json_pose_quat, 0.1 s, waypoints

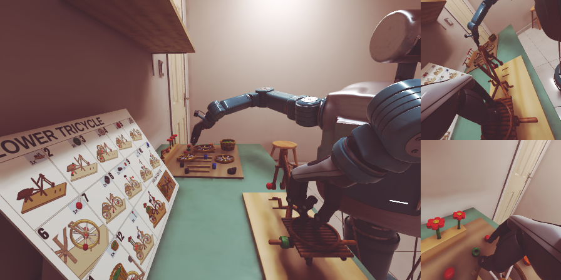R 275 -745 853, 37 -21 -91, -50 -87 0, 20, tips 15 22 124, 15 72 126, 6 44 74. L 579 -75 892, 0 -1 -100, 29 96 0, 0, tips 15 -37 124, 16 -57 125, 6 -44 74. Base. Camera 923 10 1121, -69 -67 -25, -69 72 -1
{"right": {"position": [0.275, -0.745, 0.853], "rotation": [0.055, 0.943, -0.253, 0.210], "gripper": 0.020, "thumb": [0.015, 0.022, 0.124], "index": [0.015, 0.072, 0.126], "middle": [0.006, 0.044, 0.074]}, "left": {"position": [0.579, -0.075, 0.892], "rotation": [0.001, 0.146, 0.989, -0.003], "gripper": 0.000, "thumb": [0.015, -0.037, 0.124], "index": [0.016, -0.057, 0.125], "middle": [0.006, -0.044, 0.074]}, "base": [0.000, 0.000, 0.000]}

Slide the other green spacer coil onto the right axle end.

{"right": {"position": [0.293, -0.754, 0.832], "rotation": [0.053, 0.943, -0.253, 0.208], "gripper": 0.021, "index": [0.015, 0.072, 0.125], "middle": [0.006, 0.044, 0.073]}, "left": {"position": [0.579, -0.074, 0.889], "rotation": [-0.001, 0.147, 0.989, -0.001], "thumb": [0.015, -0.038, 0.124], "index": [0.016, -0.059, 0.126], "middle": [0.006, -0.044, 0.075]}}
